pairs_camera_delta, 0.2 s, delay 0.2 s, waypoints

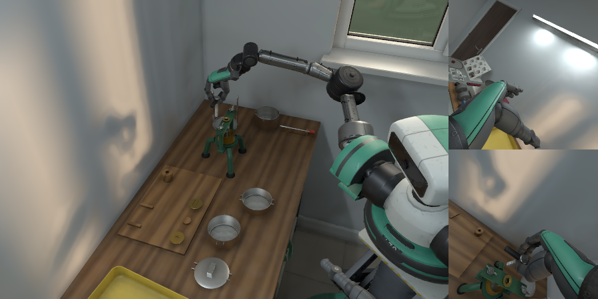R -26 -182 1383, -4 73 68, -94 -25 22, 14, tips 16 32 124, 24 60 125, 6 62 125, -10 42 56, -22 42 51. L 126 207 575, -73 -41 55, 68 -35 65, 96, tips 15 12 123, 21 -106 124, 4 -106 125, -13 -107 122, -28 -104 102. Base. Camera 1068, 0 -76 -64

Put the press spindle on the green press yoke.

R: position x=+36 y=-10 z=+16 rotation rx=-1.5 ry=+3.1 rz=-0.6 grip=-14 thumb thumb_x=-1 thumb_y=+12 thumb_z=-3 index index_x=-1 index_y=-5 index_z=-1 middle middle_x=+1 middle_y=-7 middle_z=-2 ring ring_x=+0 ring_y=+0 ring_z=+0 little little_x=+1 little_y=-1 little_z=+1 | L: position x=+0 y=+0 z=+0 rotation rx=-0.1 ry=+0.3 rz=+0.0 | base forward=+0 left=+0 turn_left=+0.0
